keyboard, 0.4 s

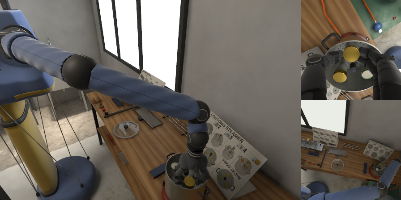R 170 708 470, 0 100 0, -99 0 13, 42, tips 0 -33 176, 15 31 178, -15 31 178. Base. Camera 916, -1 51 86, 100 1 0

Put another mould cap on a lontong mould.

> r12 z4 thumb 0 -6 1 index 0 5 1 middle 0 5 1
